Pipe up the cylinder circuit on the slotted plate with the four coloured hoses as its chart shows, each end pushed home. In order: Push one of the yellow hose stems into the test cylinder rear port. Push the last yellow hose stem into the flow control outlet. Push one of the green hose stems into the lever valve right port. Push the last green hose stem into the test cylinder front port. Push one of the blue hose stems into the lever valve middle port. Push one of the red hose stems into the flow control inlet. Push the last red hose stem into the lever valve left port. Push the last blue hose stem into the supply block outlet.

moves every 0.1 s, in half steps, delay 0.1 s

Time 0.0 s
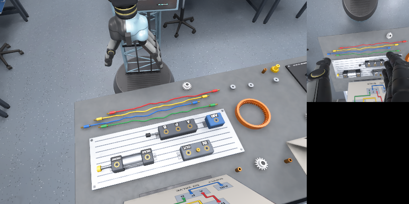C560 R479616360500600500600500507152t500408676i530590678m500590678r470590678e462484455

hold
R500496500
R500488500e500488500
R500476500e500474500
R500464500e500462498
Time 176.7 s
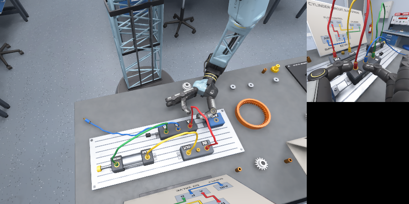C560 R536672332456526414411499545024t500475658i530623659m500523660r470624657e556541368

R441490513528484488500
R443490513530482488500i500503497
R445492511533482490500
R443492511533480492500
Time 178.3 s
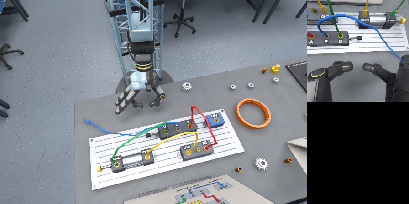C560 R485669342503592460402495481024t500475658i530622659m500523660r470625656e486490362

R422508495526472509500
R421512491524472510500
R418514489522472510500
R416516488520470510500
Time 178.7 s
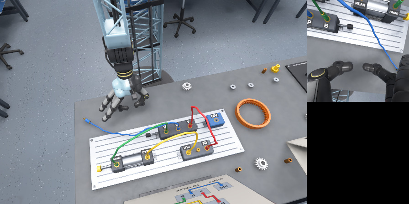C560 R468672341503597478409493460024t500475658i530622659m500523660r470625656e470489364

R416518486518470511500
R413522484514468511500
R411524485512466512500
R411526483509466513500
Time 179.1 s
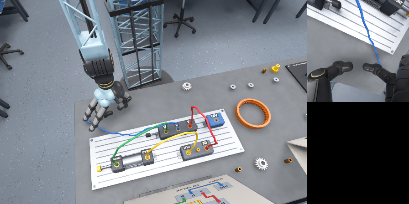C560 R451676339499599488420492441024t500475658i530622659m500523660r470625656e459492364

R409526481506466511500
R407528481504466509500
R406528480502466508500
R419526483501474504500
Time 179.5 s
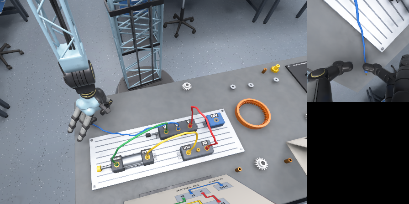C560 R431682335495600492439490422024t500475658i530622659m500523660r470625656e446499364

R436518486498482502500
R462510493
R489502496498498500500
hold
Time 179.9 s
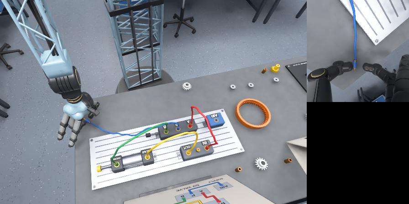C560 R420686333495599491448490415024t500475658i530622659m500523660r470625656e432505367

hold
hold
hold
R500504502
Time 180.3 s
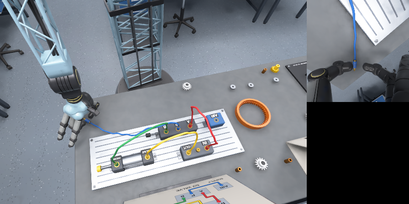C560 R420685333494599491448489415024t500475658i530622659m500523660r470625656e433505367

R499510504
R499512504
R499510504
R499510504500502500500
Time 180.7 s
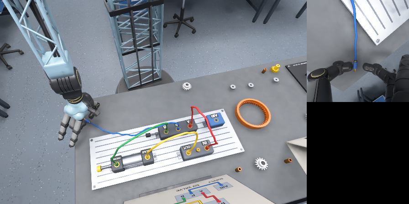C560 R420688333494599491448489415024t500475658i530622659m500523660r470625656e433506366

R499512504
R498512502
R498510502
R498510502
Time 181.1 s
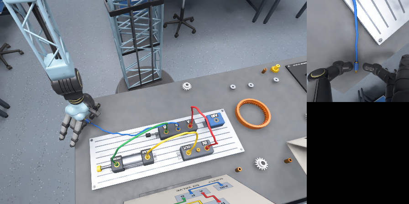C560 R419690334494599491447489416024t500475658i530622659m500523660r470625656e433508364

R500510502
R500512500
R500512502
R496510503
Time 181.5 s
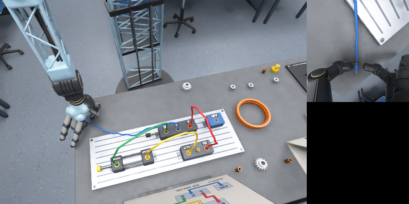C560 R419692334494599491447489416024t500475658i530622659m500523660r470625656e433510364

R494508503
R494508503
R495510505
R494510503
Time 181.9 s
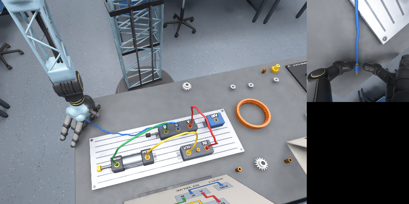C560 R418695335494599491447489416024t500475658i530622659m500523660r470625656e433513363

R494510503
R500498500
hold
Rt500499501
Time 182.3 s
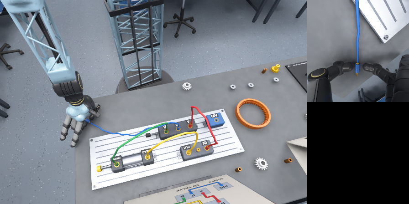C560 R418695335494599491447489416024t500476657i530622659m500523660r470625656e433513363

hold
R500500500
hold
Rt500502500i500502498m500498500
Rt500505500m500495500
hold
Rt500504500i500503497m500495500
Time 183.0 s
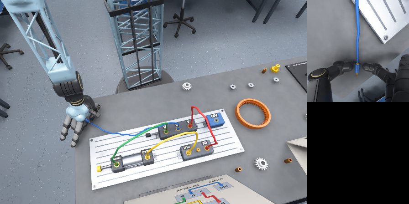C560 R418695335494599491447489416021t500477658i530622660m500521660r470625656e433513363

Rt500503500m500495500
Rt500503500m500495500
Rt500503500m500495500
Rt500504500m500495500
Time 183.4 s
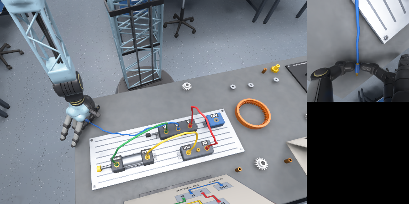C560 R418695335494599491447489416010t500481658i530621660m500515660r470625656e433513363

Rt500503497i500503497m500493496r500498502
Rt500510493i500499500m500482488r500493506
Rt500514490i500496503m500477483r500493506
Rt500512493i500495504m500480488r500492506
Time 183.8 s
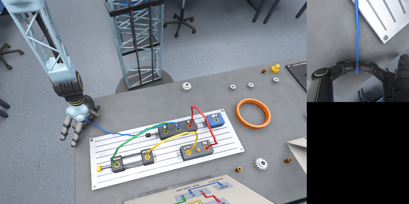C560 R418695335494599491447489416005t500483657i530618663m500512659r470621660e433513363

Rt500514492i500497502m500478486r500492506
Rm500477486r500492506
Rt500515491i500500499m500476485r500492505
Ri500502499m500476484r500492505
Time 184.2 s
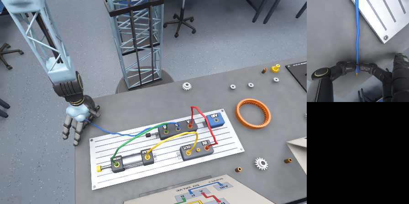C560 R418695335494599491447489416005t500484657i530609670m500512659r470612667e433513363

Rt500516490m500475483r500492505
R504494499500502500500i500503498r500492505
R512472500500508498500m500474482r500493504
R522450498497514494500
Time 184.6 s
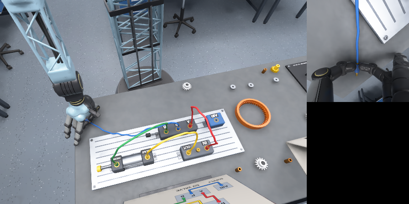C560 R418694335494599491446489416005t500484657i530609670m500512660r470602673e433510364

R533440500494522491500t500517489i500500499m500473480r500497501
R541442500491530487500m500472480r500497501
R545450499491534487500
R547458499489534488500t500518488i500503498m500471479r500497501
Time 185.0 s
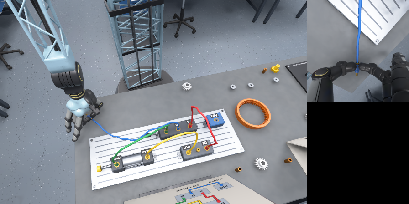C560 R426681335499599486431489428004t500484658i530604672m500512660r470597675e433499369

R549464501489534488500
R553468502488534488500
R558472503486534489500
R560474503486532489500
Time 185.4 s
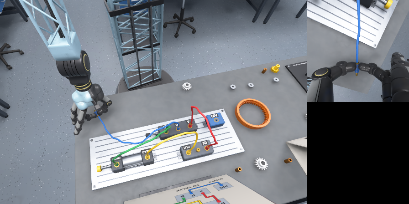C560 R437674335502597477414490450004t500484658i530605672m500511660r470595676e439492371

R564476502486532491500
R564480504484532491500e560484486
R568482503482532493500e568490483
R572484502483532495500
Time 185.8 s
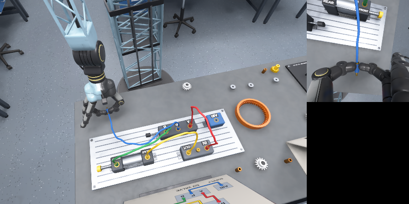C560 R450669335502594466404492473004t500484658i530605672m500511660r470595676e451488368

R572488502481532496500
R574490502481532496500
R578492503479532498500
R580492503480532500500
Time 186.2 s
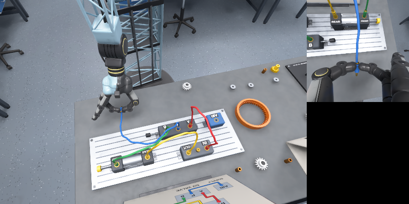C560 R464666335497589455400494495004t500484658i530605672m500511660r470595676e462489365

R582494504480532502500
R586496502478530502500
R588498503476530505500e622538480
R590498501476530505500e630540487
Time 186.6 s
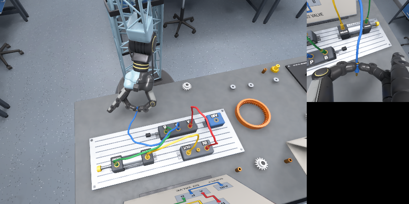C560 R481665335485582444402495519004t500484658i530605672m500511660r470595676e483493360

R594500500477530507500e631544495
R598500499477530509500e627546502
R600502499476528511500e630552509
R604502498476528513500e627554514
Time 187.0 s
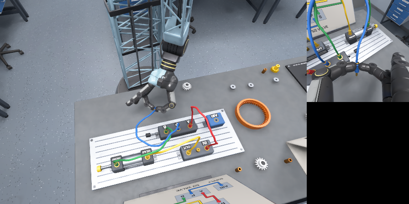C560 R502664335466569436410496544004t500484658i530605672m500511660r470595676e516504360

R609502497476528513500
R613504496474526515500
R613506496475524517500
R615506494475522517500
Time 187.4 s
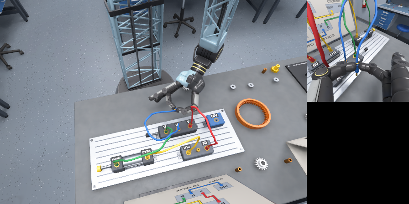C560 R522664334449555434420497559004t500484658i530605672m500511660r470595676e534513363

R615506492477520517500
R614508490477518519500
R612510488477516519500
R606512490479512518500
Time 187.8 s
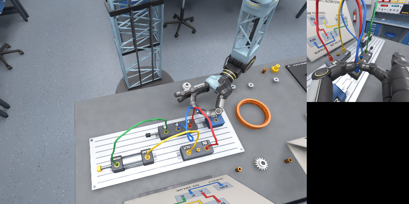C560 R546664333433536436430498572004t500484658i530605672m500511660r470595676e555530370

R590510491484508513500
R566506491489504508500
R533502494
hold
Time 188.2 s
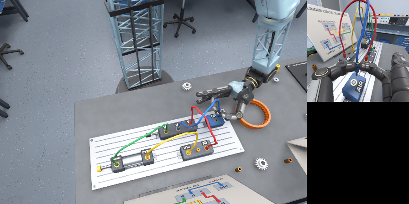C560 R565666331424522438437500577004t500484658i530605672m500511660r470595676e568546378

hold
hold
R500500500500498500500
hold
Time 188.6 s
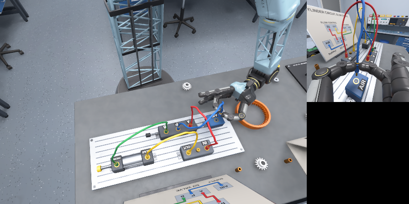C560 R566666331425521438436500577004t500484658i530605672m500511660r470595676e569547379

hold
hold
hold
hold
R500504498
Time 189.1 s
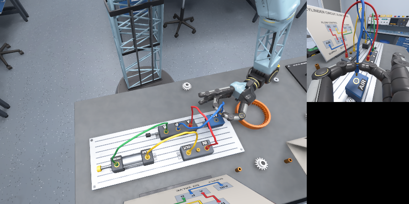C560 R566666331425521437436500577004t500484658i530605672m500511660r470595676e569547379

R500508500
R500512500
R500512500
R500512500
